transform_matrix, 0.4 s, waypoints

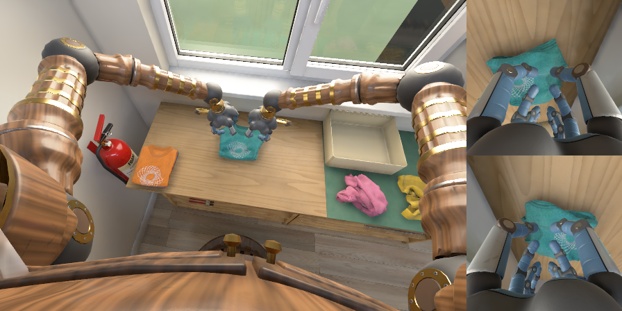R 702 -11 940, 18 15 -97, -70 71 -2, 40, tips 0 -30 179, 30 0 179, 0 30 179, -29 0 179. L 704 135 940, 17 -16 -97, 71 70 1, 41, tips 0 30 179, 30 0 179, 0 -30 179, -30 0 179. Base. Camera 103 11 1795, 46 7 -88, 15 -99 0
right matrix: -0.691 -0.700 0.177 0.702 -0.684 0.713 0.152 -0.011 -0.233 -0.016 -0.972 0.940; gripper: 0.040; thumb: 0.000 -0.030 0.179; index: 0.030 0.000 0.179; middle: 0.000 0.030 0.179; ring: -0.029 0.000 0.179
left matrix: -0.680 0.712 0.174 0.704 0.695 0.702 -0.156 0.135 -0.233 0.015 -0.972 0.940; gripper: 0.041; thumb: 0.000 0.030 0.179; index: 0.030 0.000 0.179; middle: 0.000 -0.030 0.179; ring: -0.030 0.000 0.179
base: 0.000 0.000 0.000

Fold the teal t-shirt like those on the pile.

right matrix: -0.700 -0.707 0.101 0.771 -0.693 0.706 0.146 -0.008 -0.174 0.032 -0.984 0.910; thumb: 0.000 -0.031 0.179; ring: -0.030 0.000 0.179
left matrix: -0.689 0.718 0.098 0.772 0.703 0.695 -0.150 0.126 -0.176 -0.034 -0.984 0.910; thumb: 0.000 0.031 0.179; middle: 0.000 -0.031 0.179
